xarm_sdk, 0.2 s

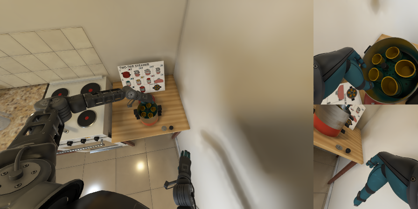R 267 -132 978, 16 -15 -98, 97 20 13, 96, tips 15 -12 123, 21 106 124, 4 106 125, -13 107 122. L 545 256 993, 21 5 -98, -41 91 -4, 31, tips 16 -14 125, 15 -78 126, 6 -43 70, -10 -41 62. Base. Head 25 63. Camera 217 27 1741, 41 19 -89, 43 -90 0
right.set_servo_cartesian([267.0, -131.9, 977.6, 172.4, 10.2, 100.5])
right.set_gripper_position(850)
right.move_thumb(15.0, -12.0, 123.1)
right.move_index(21.1, 105.7, 124.2)
right.move_middle(4.0, 106.4, 125.3)
right.move_ring(-12.5, 106.7, 121.6)
left.set_servo_cartesian([545.5, 255.8, 993.0, -177.7, 12.2, -155.1])
left.set_gripper_position(278)
left.move_thumb(15.5, -14.4, 124.8)
left.move_index(15.0, -78.1, 125.8)
left.move_middle(6.0, -43.3, 69.6)
left.move_ring(-10.1, -40.7, 61.9)
base.move(0.0, 0.0, 0.0)
head.move(25.3, 63.1)

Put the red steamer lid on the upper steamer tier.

right.set_servo_cartesian([267.0, -131.6, 977.4, 172.4, 10.2, 100.5])
right.move_index(21.1, 105.6, 124.3)
right.move_ring(-12.6, 106.7, 121.6)
left.set_servo_cartesian([552.9, 262.4, 1015.9, -175.0, 7.5, -146.9])
left.set_gripper_position(276)
left.move_thumb(15.6, -15.0, 124.8)
left.move_index(15.0, -78.7, 125.7)
left.move_middle(6.0, -43.3, 72.7)
left.move_ring(-10.0, -40.1, 64.9)
